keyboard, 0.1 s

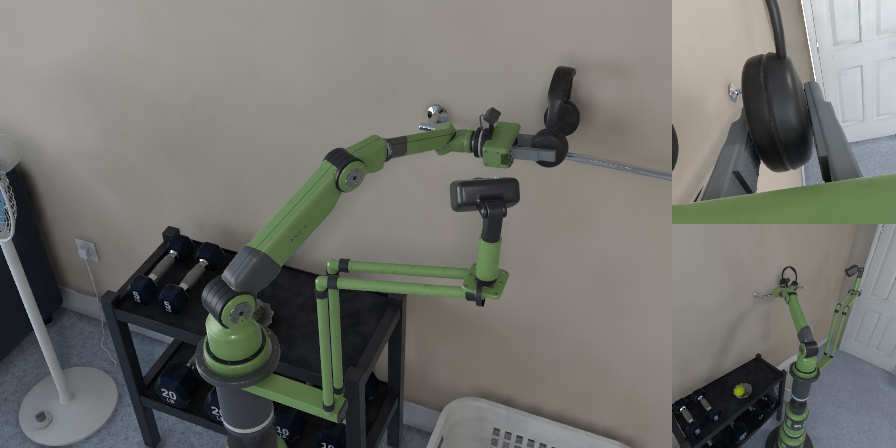R 411 874 1304, 91 -12 -41, -41 0 -91, 34. Camera 2117, -2 63 78, 100 3 0

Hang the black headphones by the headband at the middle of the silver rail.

> f16 x34
